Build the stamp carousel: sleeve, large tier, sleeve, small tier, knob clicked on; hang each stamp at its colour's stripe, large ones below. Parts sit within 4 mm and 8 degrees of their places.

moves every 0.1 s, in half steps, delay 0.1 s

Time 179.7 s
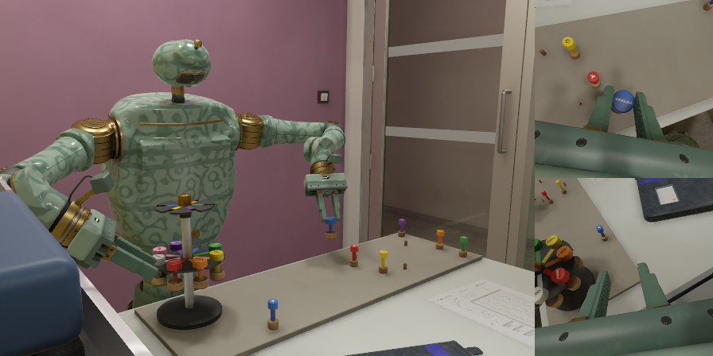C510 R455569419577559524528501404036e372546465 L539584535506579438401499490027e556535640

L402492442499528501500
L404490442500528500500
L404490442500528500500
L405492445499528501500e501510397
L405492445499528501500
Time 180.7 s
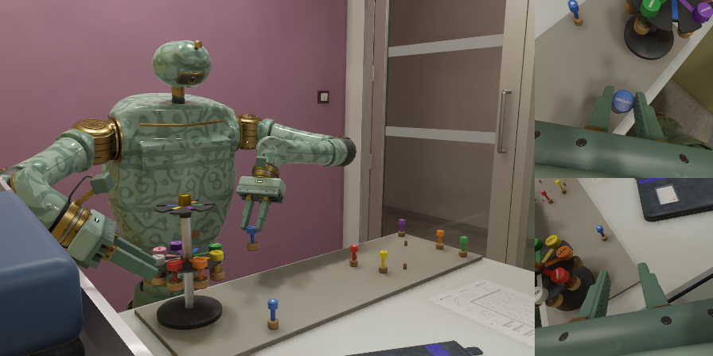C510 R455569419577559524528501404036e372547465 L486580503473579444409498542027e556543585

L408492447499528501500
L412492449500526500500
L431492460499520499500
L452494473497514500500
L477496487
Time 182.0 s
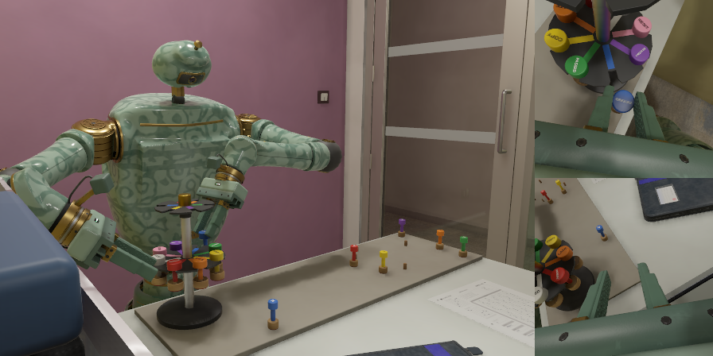C510 R455569419577559524528501404036e372547465 L462578489460578452422499563027e541543560

hold
hold
L495498488
L493500472500502500500
L492502466
L493504469
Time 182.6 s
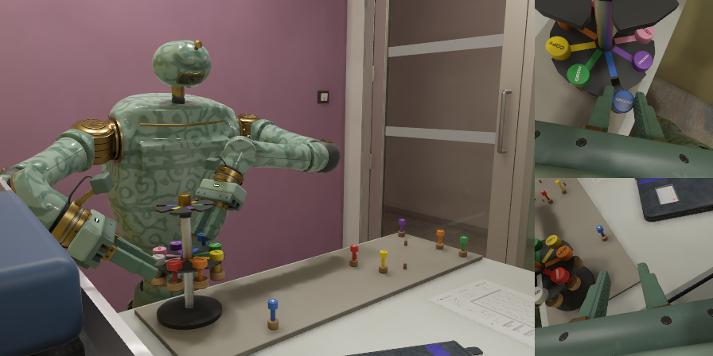C510 R455569419577559524528501404036e372547465 L461578485460578452423499563027e539543558

L493504472
L494506476
L495504488
L498502496
hold
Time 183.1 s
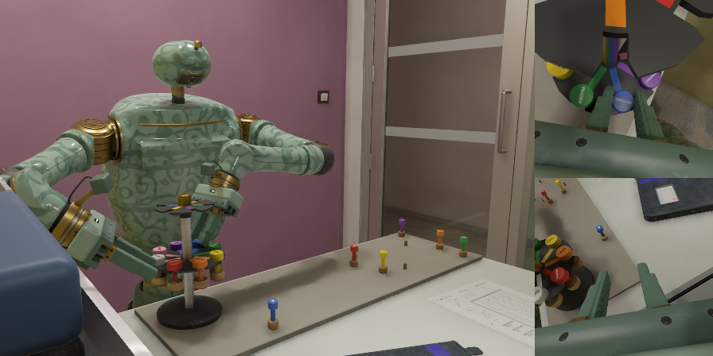C510 R455569418577559524528502404036e372547465 L460579479460578452423499563027e535544554

L500500503500500500509
hold
hold
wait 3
L509480514
L523462526500500500497
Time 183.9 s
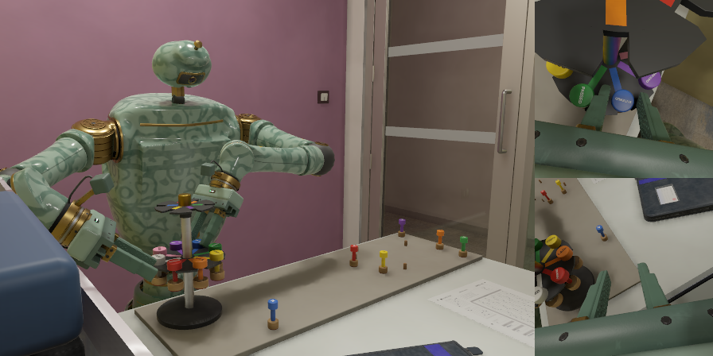C510 R455569419577559524528502404036e372547465 L460580479460578452423498563036e535544555

L549464541500492500500
L575478551497482500500
L591496554496476499500
L597510551496472499500
L598516552496470499500
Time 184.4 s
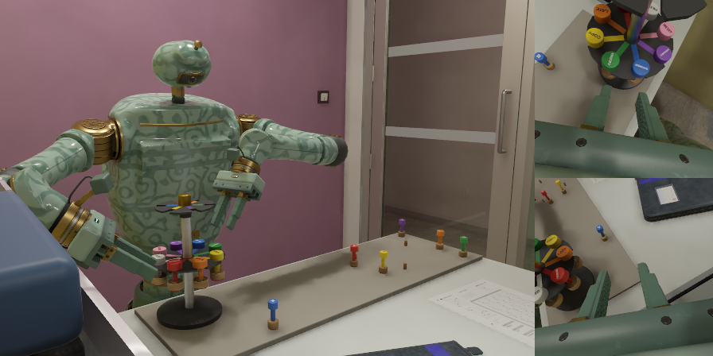C510 R455569419577559524528502404036e372547465 L475573490466577446416500554033e548540568

L598514552494470500500
L601514552494472500500
L601514552496472499500
L598512552496470499500
L598512552496470499500
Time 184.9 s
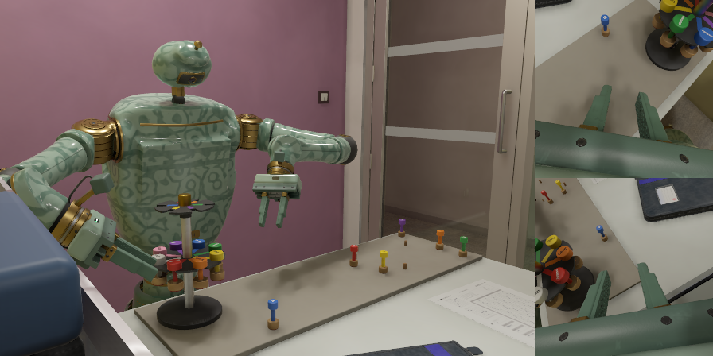C510 R455569419577559524528502404036e372547465 L503577504482574435404502529033e559543595

L598514552496472499500
L598514552494472498500
L600512554494470498500
L600512554496470499500
L600514554494470500500
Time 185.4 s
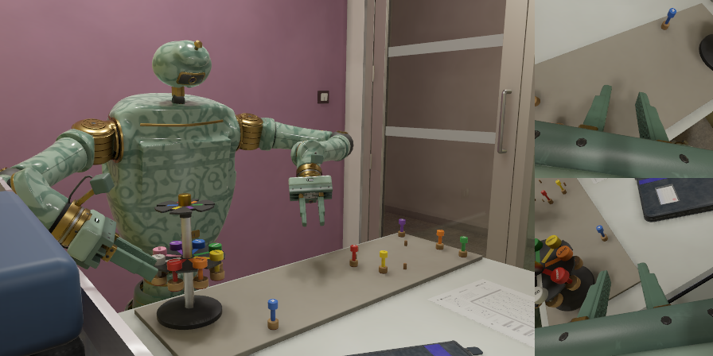C510 R455569419577559524528502404036e372547465 L530581518502571429400504501033e560542623

L600514554494470500500
L600512554494472498500
L600512554494472498500
L600512556494470500500
L600512556494470500500
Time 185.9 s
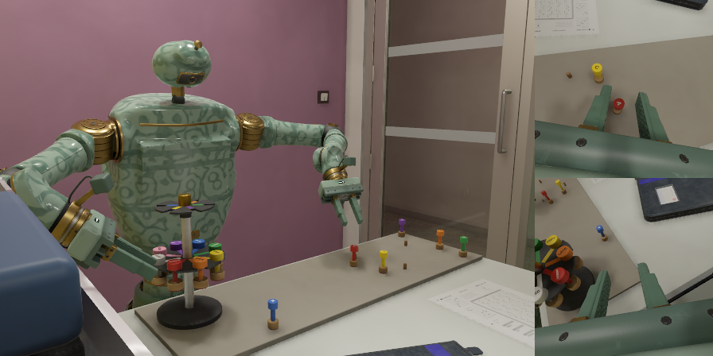C510 R455569419577559524528501404036e372547465 L558585532522567429403504474033e555536643

L600512556494470498500
L600512559494470498500
L600512559496470499500
L598512558496470499500
L597512557496470499500
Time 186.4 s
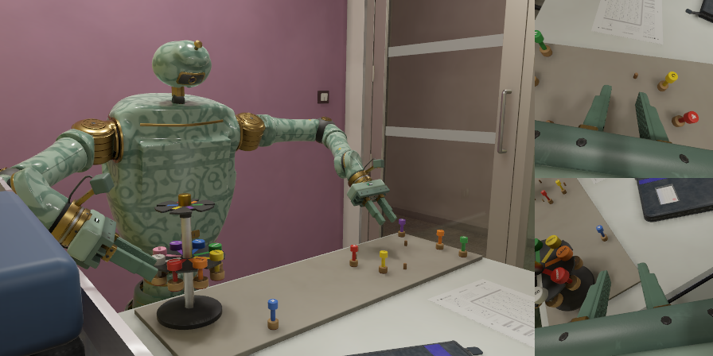C510 R455569419577559524528501404036e372547465 L585588548541563434415502448033e550532652

L598512558494470498500
L596512558493472499500
L590510556494474500500
L571508544496478499500
L549506530499484499500
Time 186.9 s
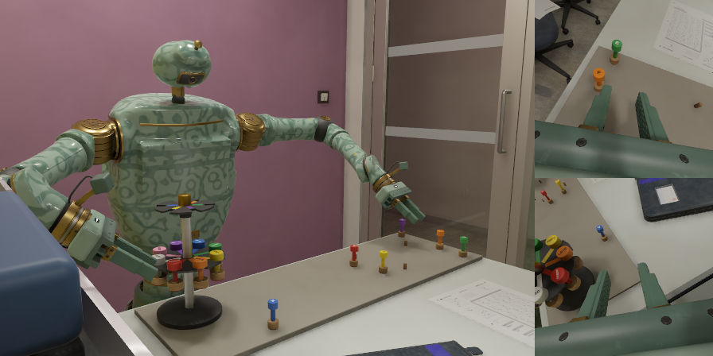C510 R455569419577559524528501404036e372547465 L612592563558560444431499427033e549531653

L525502514
L507498504500496500500
hold
hold
hold
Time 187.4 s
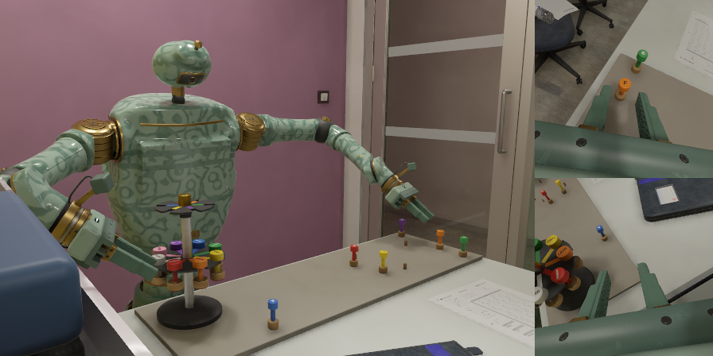C510 R455569419577559524528501404036e372547465 L619593567562559449437498422033e550532652

hold
hold
L497498500
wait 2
L509510490
L521520479
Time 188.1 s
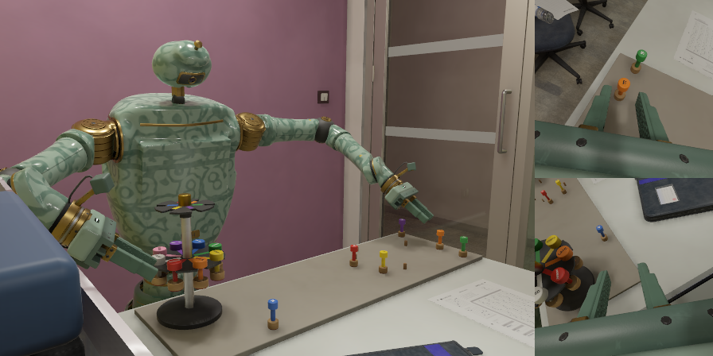C510 R455569419577559524528501404036e372547465 L618593567562559449437498422033e550532652

L527526476500502500500
L526526477
L522520482
L516514488
L508506494e505500488
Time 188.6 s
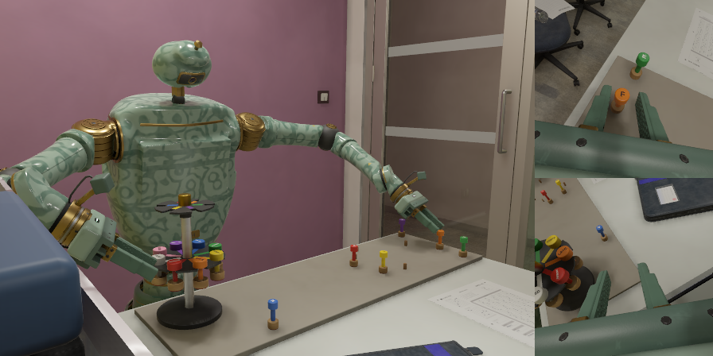C510 R455569419577559524528501404036e372547465 L625599561561559448437498423033e553538645

hold
L500498500
hold
hold
L499498501499500499483
